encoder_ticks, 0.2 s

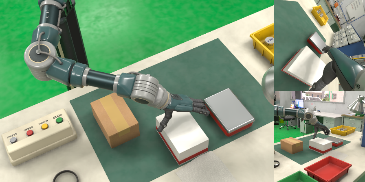R joints 42 74 -46 82 -83 50 126, 561 -445 112, 18 -18 -97, 71 71 0, 96, tips 15 -30 112, 21 124 112, 4 124 113, -13 125 109, -29 121 89. Torso joints 749. Camera 749 -1192 1254, -25 57 -78, 94 32 -7
2522,2890,1525,2979,1105,2614,3479,96,15,-30,112,21,124,112,4,124,113,-13,125,109,-29,121,89,749

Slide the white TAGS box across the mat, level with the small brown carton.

2518,2888,1524,2976,1106,2609,3475,96,15,-28,114,21,122,114,4,122,115,-13,122,111,-29,118,91,749
